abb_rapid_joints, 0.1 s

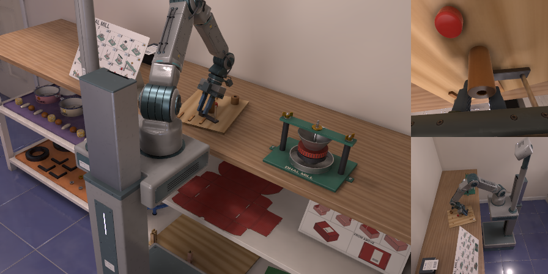R joints -26 45 -20 106 24 63 -1, 438 105 37, -50 7 -86, -15 -99 0, 24. Torso joints 591. Base. Camera -876 -844 929, 69 49 -53, 60 -80 4
MoveAbsJ [-25.6,45.1,-19.9,106.3,24.4,63.3,-1.4], vmax, fine, tool0;
g_MoveTo 24.4;
Set_torso [590.8];
Set_base [0.0,0.0,0.0];

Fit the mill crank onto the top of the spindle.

MoveAbsJ [-25.6,43.8,-20.3,106.8,24.4,64.0,-0.7], vmax, fine, tool0;
g_MoveTo 0.2;
